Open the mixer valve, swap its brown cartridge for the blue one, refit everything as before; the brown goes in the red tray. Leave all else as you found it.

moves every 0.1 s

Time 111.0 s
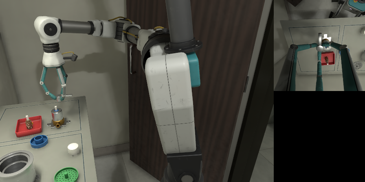C526 R417610458499600501470500405022t500485699i515509699m484510699e487550514

R493499462e473499487
R496505478
R499504489
hold
hold
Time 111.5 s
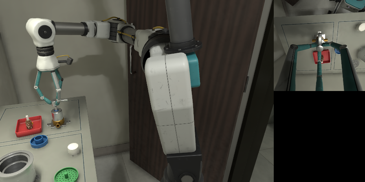C526 R416611451500600501469500405022t500485699i515509699m484510699e480550511

hold
R501500499498499500500
R501501500497498500500
R501502500496497501500
R501503500496497501500
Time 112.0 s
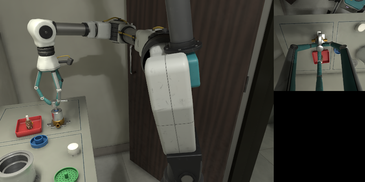C526 R415612451499600498471497404022t500485699i515509699m484510699e481551512

R502506500
R502508499498499500500
R501510499
R501510499
hold
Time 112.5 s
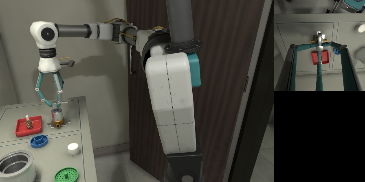C526 R416614450499600495473495404021t500485699i515509699m484509698e483552512

R500508499t500514496m520490493
hold
hold
R500510499t500525490i468482484m532483485
R500514499t500537483i454474473m546475474
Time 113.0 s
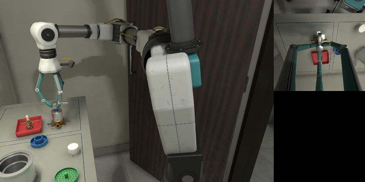C526 R416615450499600495473495404021t500485698i515508698m484509698e483552512

R500516499t500538483i453473472m547474473
R500518499t500538482m546473474
R500520499
R500521499
hold
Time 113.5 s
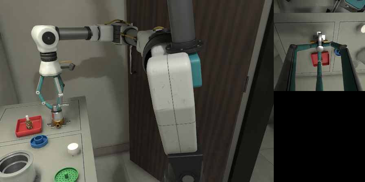C526 R416618451498600495472495404020t500486697i515509698m485509697e483553512

hold
R500514499
hold
hold
R500508499t500519493i475485489m525485490
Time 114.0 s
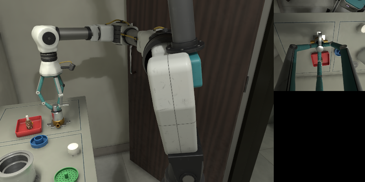C526 R416618451498600495472495404020t500486697i515509698m485509697e483554513

R500503499t500500501i500500501m500500501
R501502499t500499500i501500500m499500500
R501502499t500499500i501501500m499501500
Rt500499499i500500499m499501499
Rt500498500i501501500m498501500
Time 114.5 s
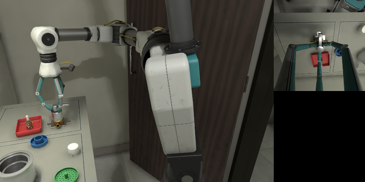C526 R416619451499600495473495404026t500483697i518510699m482511698e483554512

R501495498t500489501i508505500m492505501
R501491499t500493501i505503500m496502501
R501483499t500490501i508504500m492504501
R501474499t500489501i509505501m490505501
R502467498501500502500t500484501i513508501m486508501
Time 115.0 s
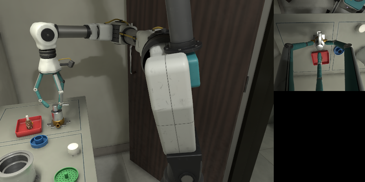C526 R416613451499600495473495404054t500467699i529517699m470517699e483552512

R504462497501500503500t500482501i515509501m484509501
R510461496503500508500m490506500
R515461495504500512500
R521464494505500517500
R526466492506501520500e530486512
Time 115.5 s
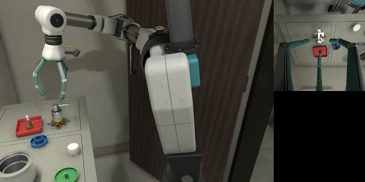C526 R419599450485599499473496404083t500452700i542524700m458524700e486548514

R529469491507501521500e531487512
R531470490507501521500e530488511
R532472490507500521500e529489509
R532472491506500520500
R529474492505500516500
